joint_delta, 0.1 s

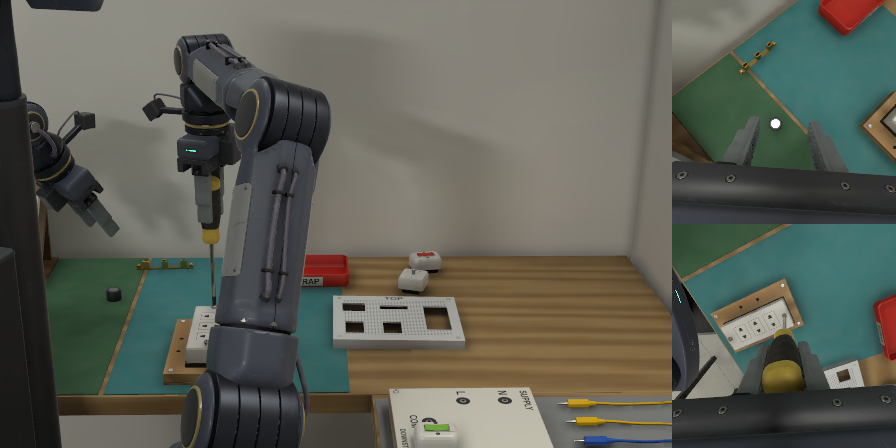R joints -34 38 7 63 -20 93 130, 465 24 206, -1 0 -100, 100 2 -1, 29. L joints 64 23 79 102 139 -49 -3, 511 240 144, 49 -25 -84, -45 -89 0, 50. Torso joints 394. Base. Camera -839 -609 726, 89 30 -35, 32 -95 0

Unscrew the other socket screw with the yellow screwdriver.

R516503528505484500359471 B500500500
